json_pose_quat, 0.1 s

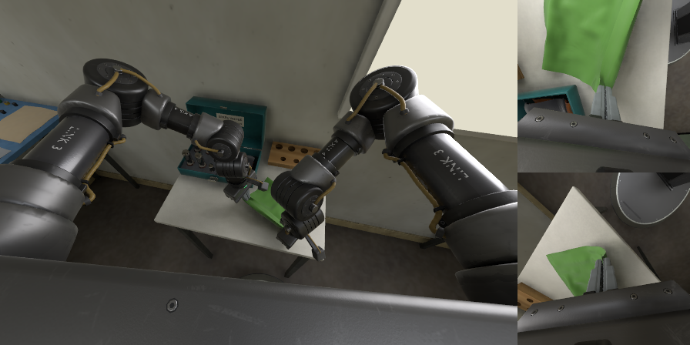R 318 -84 77, 13 -3 -99, -77 63 -12, 2. L 441 79 77, 6 -12 -99, -85 51 -12, 1. Base. Head 5 55. Camera 122 6 692, 57 5 -82, 9 -100 0
{"right": {"position": [0.318, -0.084, 0.077], "rotation": [0.052, -0.427, 0.902, -0.039], "gripper": 0.002}, "left": {"position": [0.441, 0.079, 0.077], "rotation": [0.002, 0.489, -0.870, 0.068], "gripper": 0.001}, "base": [0.000, 0.000, 0.000], "head": [0.086, 0.959]}

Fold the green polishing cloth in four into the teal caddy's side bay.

{"right": {"position": [0.313, -0.079, 0.075], "rotation": [0.055, -0.427, 0.901, -0.045], "gripper": 0.003}, "left": {"position": [0.432, 0.087, 0.075], "rotation": [0.000, 0.488, -0.870, 0.072], "gripper": 0.003}, "head": [0.087, 0.959]}
